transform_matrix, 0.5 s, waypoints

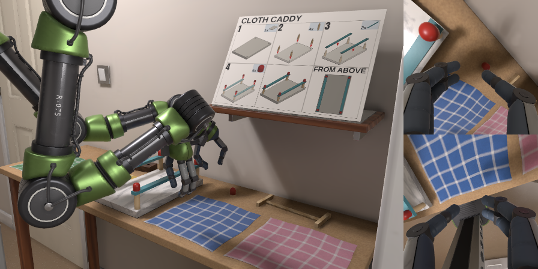R 327 -250 147, 12 6 -99, -28 -95 -9, 34, tips 0 -26 146, 12 25 147, -12 25 147. L 633 -149 110, 22 -12 -97, 56 -80 22, 34, tips 0 26 145, 12 -25 147, -12 -25 147. Base. Camera -332 -792 501, 79 56 -24, 58 -81 1
right matrix: 0.952 -0.284 0.117 0.327 -0.292 -0.954 0.061 -0.250 0.094 -0.092 -0.991 0.147; gripper: 0.034; thumb: 0.000 -0.026 0.146; index: 0.012 0.025 0.147; middle: -0.012 0.025 0.147
left matrix: 0.803 0.556 0.215 0.633 0.587 -0.800 -0.122 -0.149 0.105 0.224 -0.969 0.110; gripper: 0.034; thumb: 0.000 0.026 0.145; index: 0.012 -0.025 0.147; middle: -0.012 -0.025 0.147
base: 0.000 0.000 0.000

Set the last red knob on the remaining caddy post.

right matrix: 0.952 -0.284 0.116 0.328 -0.292 -0.954 0.061 -0.250 0.094 -0.092 -0.991 0.147
left matrix: 0.766 0.596 0.242 0.648 0.634 -0.763 -0.126 -0.208 0.109 0.250 -0.962 0.052
